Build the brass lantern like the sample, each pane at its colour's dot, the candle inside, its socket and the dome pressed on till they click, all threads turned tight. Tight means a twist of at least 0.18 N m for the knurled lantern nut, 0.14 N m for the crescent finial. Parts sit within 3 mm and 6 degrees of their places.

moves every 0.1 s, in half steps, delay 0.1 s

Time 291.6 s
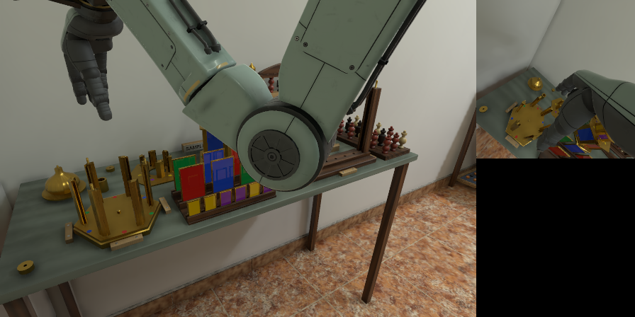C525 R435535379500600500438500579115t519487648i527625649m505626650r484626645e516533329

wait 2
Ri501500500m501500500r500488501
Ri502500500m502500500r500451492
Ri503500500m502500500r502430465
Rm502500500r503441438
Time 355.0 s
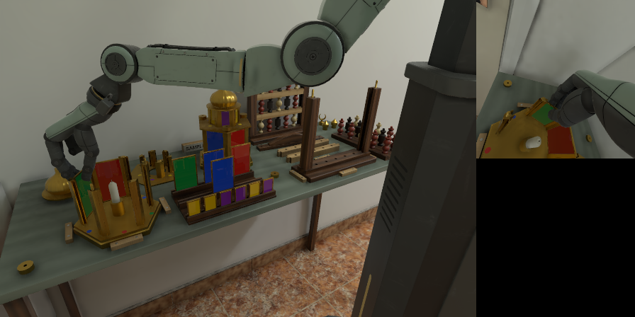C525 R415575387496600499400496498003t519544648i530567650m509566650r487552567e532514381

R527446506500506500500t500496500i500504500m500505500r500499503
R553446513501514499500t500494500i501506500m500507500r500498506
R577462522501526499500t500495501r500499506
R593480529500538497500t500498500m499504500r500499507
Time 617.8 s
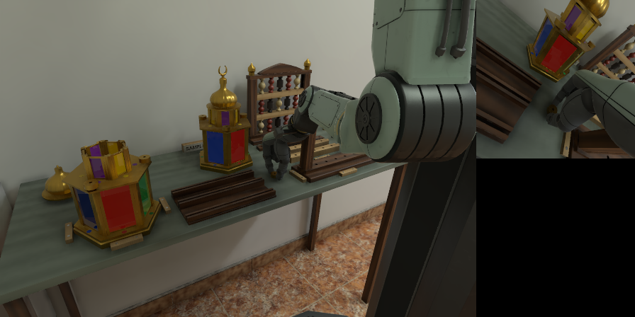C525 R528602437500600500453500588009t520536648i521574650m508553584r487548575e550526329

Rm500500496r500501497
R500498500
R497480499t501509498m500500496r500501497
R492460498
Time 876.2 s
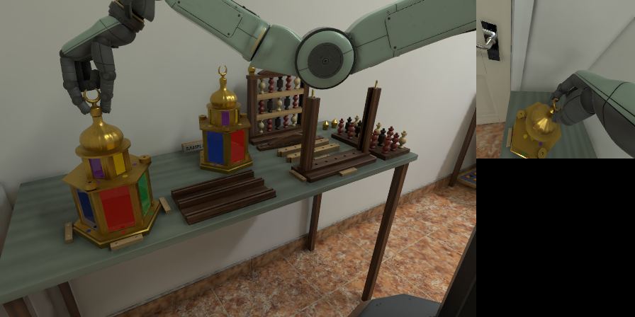C525 R431537387499598481400500505001t508541649i531569650m508554584r487550575e540516388

Rt512510497i495492497
Rt511512497i496491497
Rt510513496i498491497
Rt504500499i498503500
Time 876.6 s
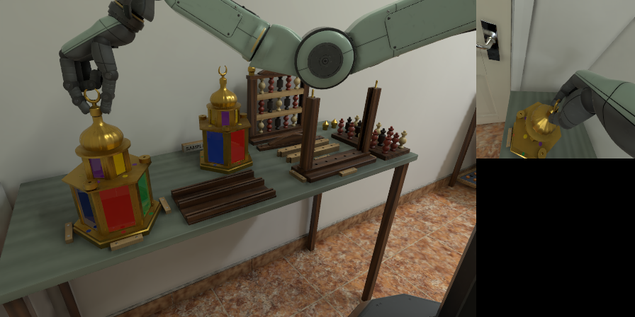C525 R431537387499598481400500504006t516537650i523572650m508554584r487550575e540516388

Rt502497499i500506500
Rt500497499i501506500
Rt495499500i506503500
Rt489502500i511498500
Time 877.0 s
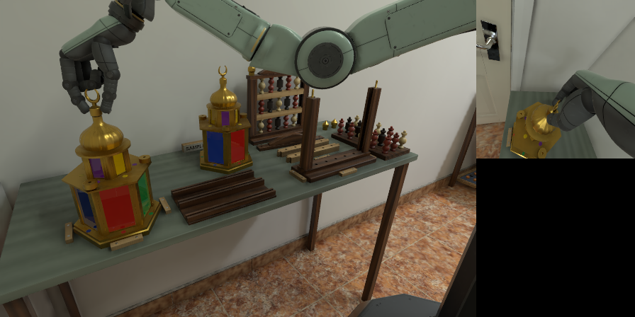C525 R431537387499598481400500505011t519535649i522577650m508554584r487550575e540516388

Rt486507500i513493500
Rt489509500i509492500
Rt497509500i503492500
Rt505510499i497490498
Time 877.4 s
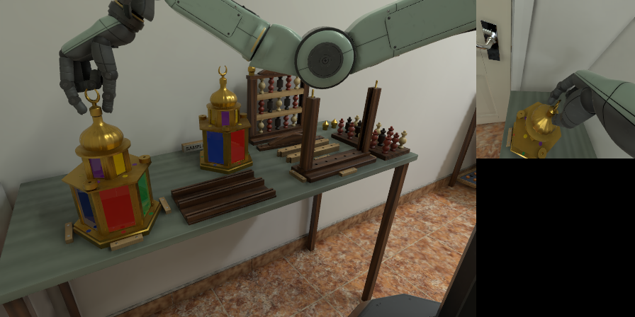C525 R431537387499598481400500505004t504540649i536572650m508554584r487550575e540516388

Rt509511499i494489497
Rt510507500i495493498
Rt510506500
Rt511506499i496494497
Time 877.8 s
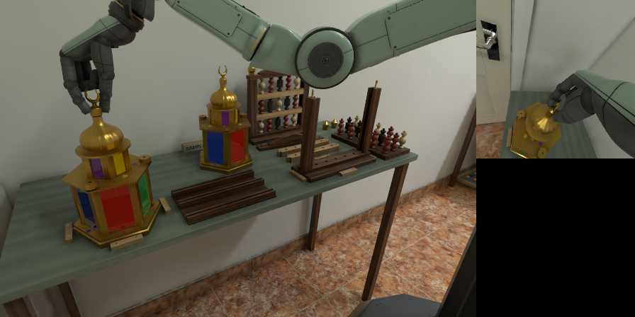C525 R431537387499598481400500505000t505545649i533567650m508554584r487550575e540516388

Rt511506499i495494497
Rt512507498i494494497
Rt512508497i494493496
Rt513509497i495492497
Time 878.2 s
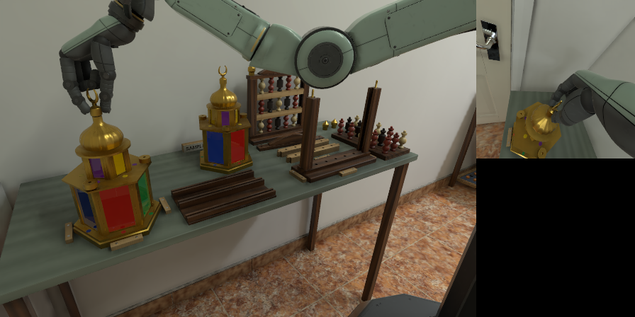C525 R431537387499598481400500504002t509541649i529570650m508554584r487550575e540516388

Rt512511497i496491497
Ri498491497
Rt505500499i498502500
Rt503497499i499505500
